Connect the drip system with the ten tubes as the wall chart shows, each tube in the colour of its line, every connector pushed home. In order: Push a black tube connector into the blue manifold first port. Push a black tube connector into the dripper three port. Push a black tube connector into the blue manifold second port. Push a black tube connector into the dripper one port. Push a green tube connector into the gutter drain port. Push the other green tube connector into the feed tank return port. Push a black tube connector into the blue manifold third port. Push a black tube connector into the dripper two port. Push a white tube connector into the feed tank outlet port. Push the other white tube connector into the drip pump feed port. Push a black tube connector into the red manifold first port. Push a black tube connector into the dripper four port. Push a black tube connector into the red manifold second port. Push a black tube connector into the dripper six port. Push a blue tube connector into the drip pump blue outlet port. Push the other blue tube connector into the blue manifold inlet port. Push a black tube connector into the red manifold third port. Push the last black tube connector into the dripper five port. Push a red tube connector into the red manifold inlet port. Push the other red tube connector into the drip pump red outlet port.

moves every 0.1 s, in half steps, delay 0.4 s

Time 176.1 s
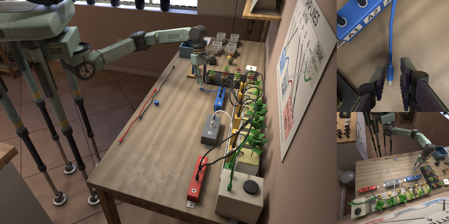C539 R542665519514596475413499451021e455632572

hold
hold
hold
R501500498
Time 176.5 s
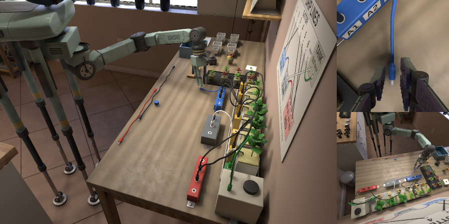C539 R543667520514596474412500453021e455633573

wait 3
R504512493502500501497
R508526486
R508534486
R506530494500502500500
R502522497
R501514498500500500482
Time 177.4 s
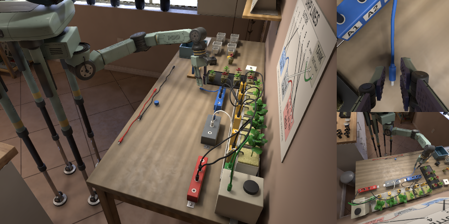C539 R543668520514596475412500453021e456633572

hold
R500502500
hold
hold
